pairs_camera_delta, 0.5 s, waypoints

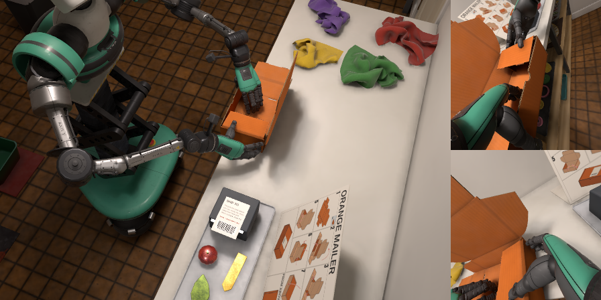R 68 -50 1455, 46 -42 78, 75 66 -9, 96, tips 17 -8 124, 22 104 125, 4 107 125, -13 107 122, -28 104 102. L 67 -186 1602, 4 46 89, -35 -82 44, 96, tips 16 8 122, 21 -106 124, 3 -107 125, -12 -107 122, -28 -104 102. Base. Camera 2073, 0 -54 -84

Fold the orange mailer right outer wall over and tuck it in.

R: position x=+0 y=-4 z=+12 rotation rx=-0.4 ry=-0.5 rz=-1.3 thumb thumb_x=-7 thumb_y=-8 thumb_z=-4 index index_x=+0 index_y=-13 index_z=+3 middle middle_x=+0 middle_y=+0 middle_z=+0 ring ring_x=+0 ring_y=+0 ring_z=+0 little little_x=+1 little_y=-1 little_z=+0 | L: position x=-4 y=+7 z=+14 rotation rx=+2.7 ry=-1.7 rz=+2.6 thumb thumb_x=-1 thumb_y=+0 thumb_z=+0 index index_x=+0 index_y=+0 index_z=+1 middle middle_x=+8 middle_y=+4 middle_z=+2 little little_x=+0 little_y=+0 little_z=+0 | base forward=+0 left=+0 turn_left=+0.0
